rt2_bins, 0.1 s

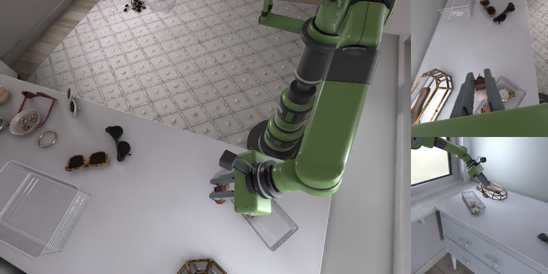R 639 -75 165, 31 -64 -70, -90 -44 1, 21. Camera 714 12 644, -34 -31 -89, -50 86 -11

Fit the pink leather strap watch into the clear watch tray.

0 127 146 127 128 128 129 255
